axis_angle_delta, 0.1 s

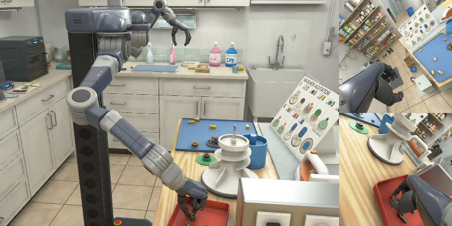R 387 -550 23, 0 1 -100, 89 46 0, 2, tips 15 34 124, 16 57 125, 7 45 63, -10 43 56, -22 41 51. L 281 420 406, 0 0 -100, -100 0 0, 40, tips 15 -19 124, 21 -74 125, 4 -75 125, -12 -75 122, -27 -77 109. Base. Camera 406 -1359 635, -10 94 -34, 99 10 0

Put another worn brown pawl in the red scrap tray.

right position: 0.0 0.0 -0.1; rotation: -0.96 0.11 -0.27 0.2; gripper: 0.6; thumb: 0.0 -0.3 0.0; index: -0.1 0.4 0.0; middle: 0.0 0.0 0.0; ring: 0.0 0.0 0.0; little: 0.0 0.0 0.0
left position: 0.0 0.0 0.0; rotation: -0.84 0.54 0.01 0.1; gripper: 4.0; thumb: 0.0 0.0 0.0; index: 0.0 0.1 0.0; middle: 0.0 -0.1 0.0; ring: 0.0 0.0 0.0; little: 0.0 0.0 0.0
base: 0.0 0.0 0.0
